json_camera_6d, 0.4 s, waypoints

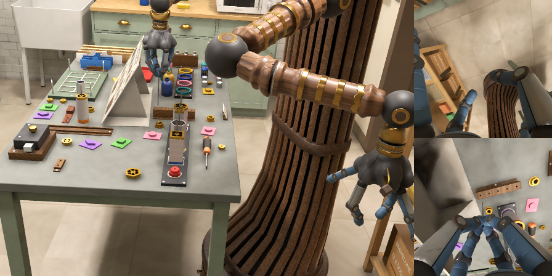R -195 -267 1852, -7 88 47, 51 44 -74, 0, tips 0 -9 179, 9 0 179, 0 8 179, -9 0 179. L 394 187 1100, -6 88 48, -89 17 -42, 45, tips 0 33 179, 145 0 158, 0 -32 179, -146 0 158. Base. Camera 872, 6 -88 -48
{"right": {"position": [-0.195, -0.267, 1.852], "rotation": [0.857, -0.191, 0.479, 0.511, 0.439, -0.739], "gripper": 0.000, "thumb": [0.000, -0.009, 0.179], "index": [0.009, 0.000, 0.179], "middle": [0.000, 0.008, 0.179], "ring": [-0.009, 0.000, 0.179]}, "left": {"position": [0.394, 0.187, 1.100], "rotation": [0.453, 0.449, -0.771, -0.890, 0.168, -0.425], "gripper": 0.045, "thumb": [0.000, 0.033, 0.179], "index": [0.145, 0.000, 0.158], "middle": [0.000, -0.032, 0.179], "ring": [-0.146, 0.000, 0.158]}, "base": [0.000, 0.000, 0.000]}

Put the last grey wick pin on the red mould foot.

{"right": {"position": [-0.174, -0.262, 1.750], "rotation": [0.857, -0.194, 0.478, 0.512, 0.439, -0.739], "gripper": 0.000, "thumb": [0.000, 0.005, 0.170], "index": [-0.013, 0.000, 0.164], "middle": [0.000, -0.013, 0.165], "ring": [0.014, 0.000, 0.164]}, "left": {"position": [0.393, 0.189, 1.100], "rotation": [0.452, 0.450, -0.770, -0.890, 0.168, -0.424], "gripper": 0.045, "thumb": [0.000, 0.033, 0.179], "index": [0.145, 0.000, 0.159], "middle": [0.000, -0.032, 0.179], "ring": [-0.146, 0.000, 0.158]}, "base": [0.000, 0.000, 0.000]}
